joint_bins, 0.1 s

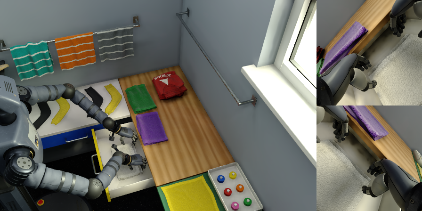R joints 54 15 -93 65 24 -43 66, 598 -27 731, 1 0 -100, 97 24 1, 46, tips 15 16 124, 21 77 125, 4 77 125, -13 77 121, -28 79 109. L joints 55 32 -93 73 27 -35 62, 598 156 732, 2 0 -100, -97 24 -2, 46, tips 15 -16 124, 21 -77 126, 4 -77 125, -12 -77 122, -28 -79 109. Torso joints 750. Base. Camera 400 -1091 2397, 21 66 -73, 95 -31 -1

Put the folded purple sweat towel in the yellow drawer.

127 133 130 138 117 124 135 119 128 128 128 128 128 128 128 128 128 128 128 128 128 128 128 125 133 132 138 117 125 134 121 128 128 128 128 128 128 128 128 128 128 128 128 128 128 128 128 128 128 128
